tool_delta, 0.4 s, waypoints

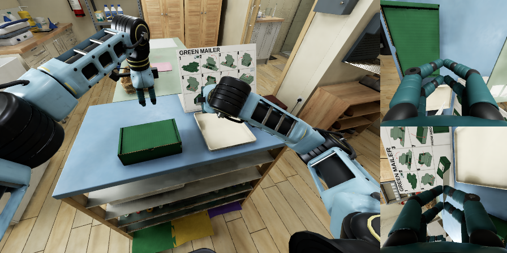R 64 288 436, -8 57 82, 6 82 -56, 0, tips 19 -6 130, 19 5 131, -19 5 130, -19 -5 130. L -152 297 440, -3 99 12, -28 -12 95, 0, tips 19 6 130, 19 -7 130, -19 -6 130, -19 7 130. Base. Camera 1350, 0 70 72, 100 0 0

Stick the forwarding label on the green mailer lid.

R399527481517491497500t500514493i500477486m500480488r500521487 L500500500501500500501t500497500i500503499m500504499r500496500 B500500500
